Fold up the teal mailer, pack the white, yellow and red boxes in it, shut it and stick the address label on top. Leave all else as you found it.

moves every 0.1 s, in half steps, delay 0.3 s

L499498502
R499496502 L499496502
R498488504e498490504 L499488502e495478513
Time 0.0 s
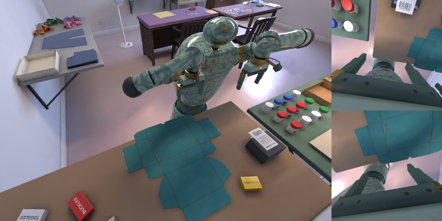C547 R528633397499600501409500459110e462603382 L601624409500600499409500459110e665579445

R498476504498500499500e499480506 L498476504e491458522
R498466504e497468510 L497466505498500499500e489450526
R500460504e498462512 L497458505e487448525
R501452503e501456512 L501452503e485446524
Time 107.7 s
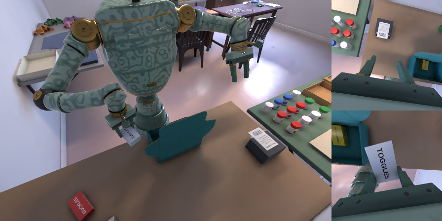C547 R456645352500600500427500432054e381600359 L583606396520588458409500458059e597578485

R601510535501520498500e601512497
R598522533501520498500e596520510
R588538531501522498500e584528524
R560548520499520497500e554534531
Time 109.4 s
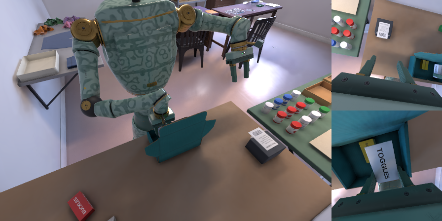C547 R493661362500600500410500457054e420612361 L583606396520588457409500458059e597578485

R500562500
R500558500
R500544500
R499526502
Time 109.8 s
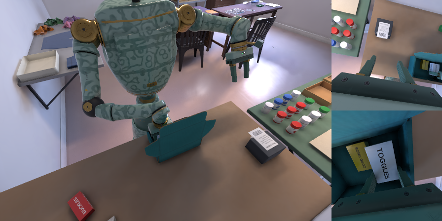C547 R491674360499600500410500456054e419617366 L583606396520588458409500458059e597578485

hold
hold
hold
hold
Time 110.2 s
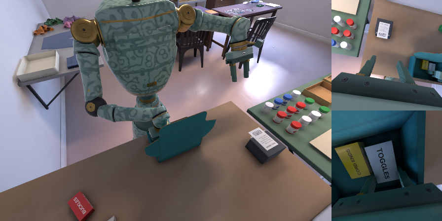C547 R491681360499600499410499456054e419620369 L583606396520588457409500458059e597578485

R498512504503500499511
hold
hold
hold
R502496501
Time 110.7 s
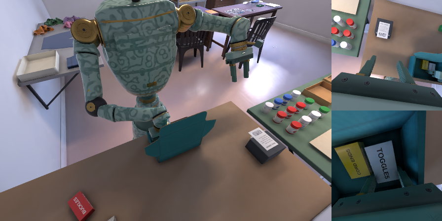C547 R491681360499600499410498456065e419620369 L583606396520588457409500458059e597578485

R502480501
R500458500
R500436500
R499422502
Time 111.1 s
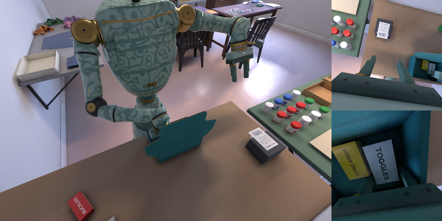C547 R491682361499600500410499456065e419620369 L583606396520588457409500458059e597578485

R499416502
R497418501
R492428498502498501500e499468472
R482436495502496501500
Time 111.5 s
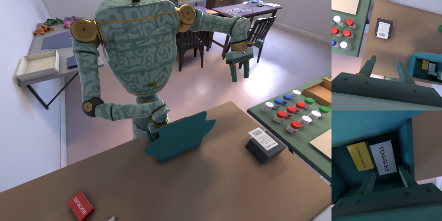C547 R491670360500600499410500456065e418616365 L583606396520588457409500458059e597578485

R456442481500494500500
R427448466500494500500
R409466459500494500500e414474487
R401484457501494503500e407484501
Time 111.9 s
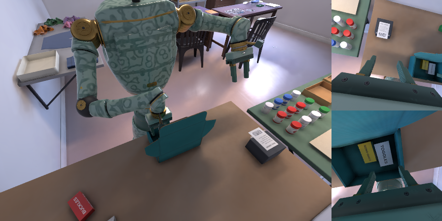C547 R490654360500600500411500455065e417609359 L583606396520588457409500458059e597578485

R395494454501494503500e404488510
R396498452499494502500
R396500452499496502500
R396500452499496502500
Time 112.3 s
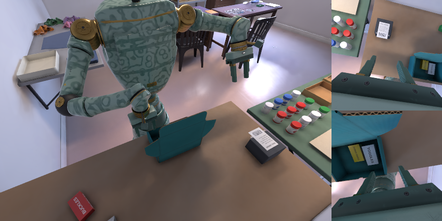C547 R472647352501600500413500451065e400604356 L583606396520588457409500458059e597578485

R398498453500494500500e419480530
R400498454500494500500
R400500454499494502500
R399498451
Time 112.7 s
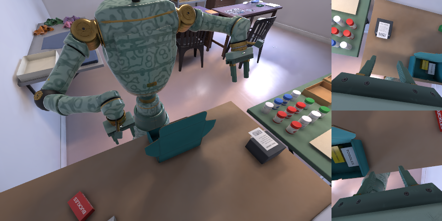C547 R450646341500600500415500448065e380600360 L583606396520588457409500458059e597578485

R399498451499496502500
R400498454499494502500
R402498455499494502500
R401500452497494501500e464472526
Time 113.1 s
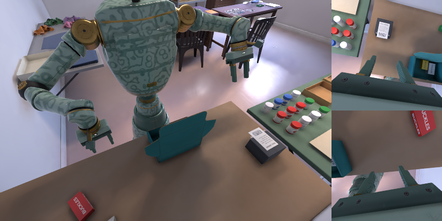C547 R428646331500600500417500444065e364594367 L583606396520588457409500458059e597578485

R401504452498494499500e473480522
R403514453500494500500e480484517
R413536459499494502500
R428558464497494501500
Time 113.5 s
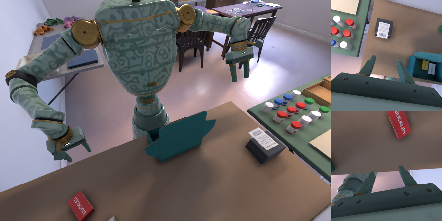C547 R407647321500600500419500441065e355586373 L583606396520588457409500458059e597578485

R454566476
R479560489499496502500
R495536497
R502512501
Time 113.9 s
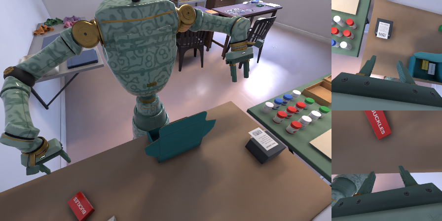C547 R388654313501600500422501437065e352586375 L583606396520588457409500458059e597578485

hold
hold
hold
hold
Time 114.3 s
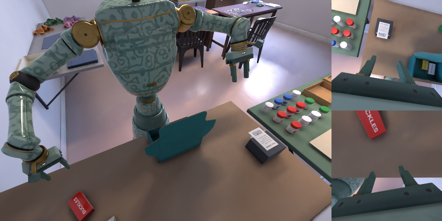C547 R385662311500600500423500436065e354590375 L583606396520588458409500458059e597578485

hold
R501500503
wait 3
B501498505
B503491519
B506481536
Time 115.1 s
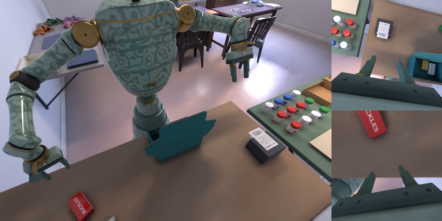C547 R385663312500600500423500436065e354590375 L583606396520588457409500458059e597578485

B509474549
B510472555
B509475551
R504496502 B507481539
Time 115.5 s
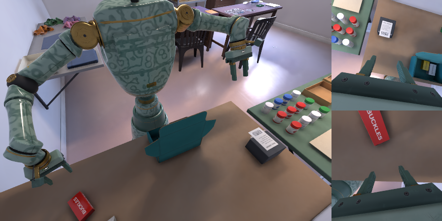C547 R390662305500600500427500432065e356590367 L584606400522588459412500453059e592578489

B503490520
hold
hold
hold
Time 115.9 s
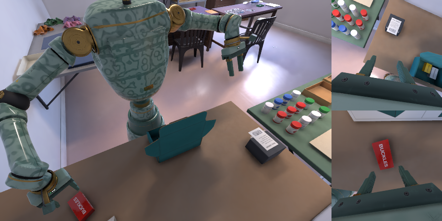C547 R405663288500600500437500422065e363590345 L583606410528588462419500441059e579578500

hold
hold
hold
hold
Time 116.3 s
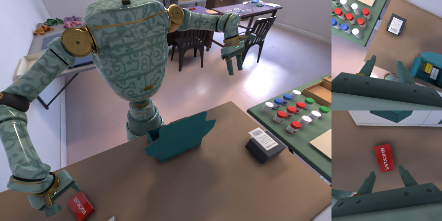C547 R407662287500600500438500421065e363590343 L583606411529588463420500440059e577578501

hold
R501500498500500500515
R502502496
hold
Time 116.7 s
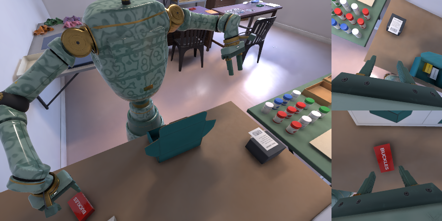C547 R406662287500600500438500421065e363590343 L583606411528588463420500440059e577578501

hold
hold
hold
hold
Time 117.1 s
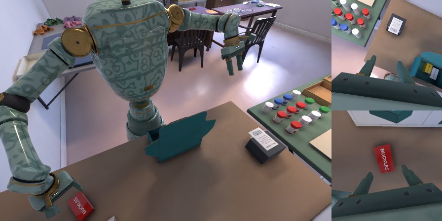C547 R407663287500600500438500421080e364591343 L583606411528588463420500440059e577578501

hold
R498498499
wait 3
R495512504
R491526509
R489542512
R489554512
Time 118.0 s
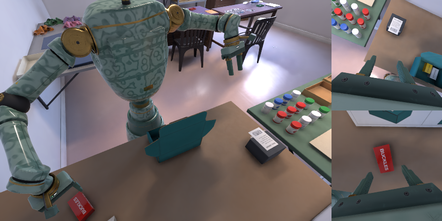C547 R407663287500600500438500421080e364591343 L583606411528588463420500440059e577578501

R491560509
R495558504498502499500
R496548503
R497536501
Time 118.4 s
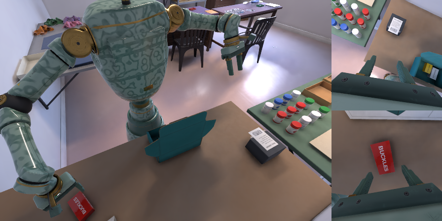C547 R405671289500600500438500421080e364593345 L583606411528588463420500440059e577578501

R500518500
R500506500
hold
hold
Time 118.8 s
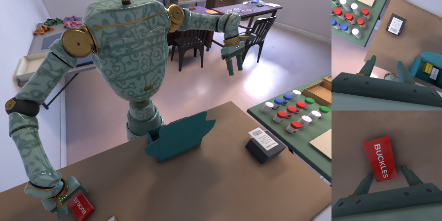C547 R404682290500600500438500422080e366599346 L583606411528588463420500440059e577578501

R500498500500500500460
R500498500500500500460
R500498500500500500475
hold
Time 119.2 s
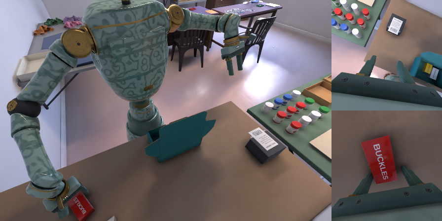C547 R404683290500600500438500422080e367599346 L583606411528588463420500440059e577578501

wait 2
R502494501
R504474505
R509448509
R526426520
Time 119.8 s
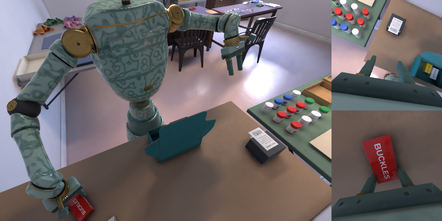C547 R404683290500600500438500422054e367599346 L583606411528588463420500440059e577578501

R544414532502502501500
R558416544502504501500
R566426551503504499500
R573432554503504499500
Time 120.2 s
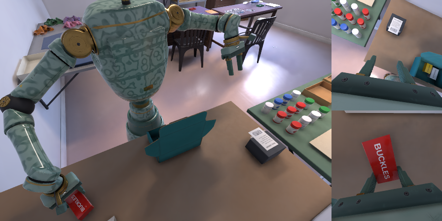C547 R407673292500600499438499422054e363594345 L583606411529588463420500440059e577578501

R576436558503504499500
R578438557503504499500
R575442555503504499500
R562450546500504500500
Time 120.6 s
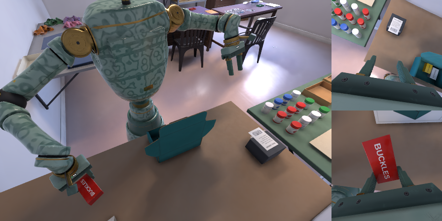C547 R420657301500600499435499424054e362588343 L583606411529588463420500440059e577578501

R548462534500504500500
R526478518
R510492507
hold
